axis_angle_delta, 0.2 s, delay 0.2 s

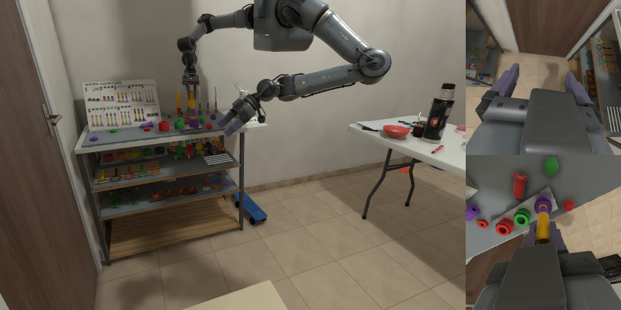R 393 -298 1022, 0 0 -100, -97 23 0, 27. L 357 320 1024, 78 0 -62, 0 -100 0, 94. Base. Camera 584 1218 1326, -25 -88 -41, -96 28 0

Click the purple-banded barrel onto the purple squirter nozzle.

right position: -0.4 -0.1 -2.5; rotation: -0.21 -0.96 -0.19 0.1; gripper: 0.0
left position: 0.0 0.0 0.0
base: 0.0 0.0 0.0
